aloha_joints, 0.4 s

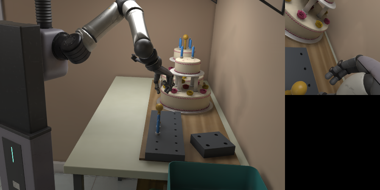R joints 132 17 -91 125 98 -73 -120, 190 -512 185, 1 0 -100, 86 -51 1, 23, tips 12 22 104, 20 57 105, 5 57 105, -8 34 55. Torso joints 773. Base. Camera -799 -1044 547, 80 51 -32, 54 -84 3
[2.312, 0.304, -1.595, 2.178, 1.715, -1.280, -2.086, 0.29, 0.012, 0.022, 0.104, 0.020, 0.057, 0.105, 0.005, 0.057, 0.105, -0.008, 0.034, 0.055, 0.773, 0.000, 0.000, 0.000]

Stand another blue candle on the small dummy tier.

[2.301, 0.533, -1.525, 2.168, 1.855, -1.231, -2.271, 0.29, 0.012, 0.021, 0.104, 0.020, 0.057, 0.105, 0.005, 0.058, 0.105, -0.008, 0.034, 0.055, 0.774, 0.000, 0.000, 0.000]
